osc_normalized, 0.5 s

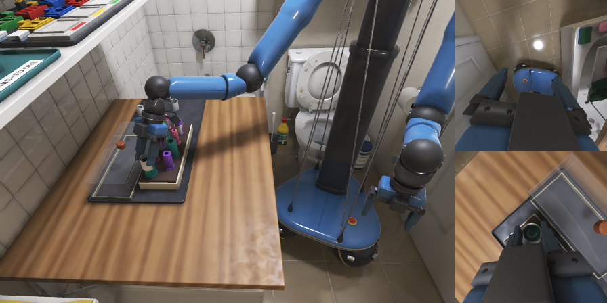R 646 -551 114, 50 -6 -87, -12 -99 0, 41. L 510 150 55, 0 0 -100, 0 -100 0, 94. Camera 1078 -10 683, -66 -37 -66, -46 89 -4

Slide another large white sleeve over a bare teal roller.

[0.000, -0.003, -0.164, 0.000, 0.000, 0.000, 0.19, 0.000, 0.000, 0.000, 0.000, 0.000, 0.000, -1.00]
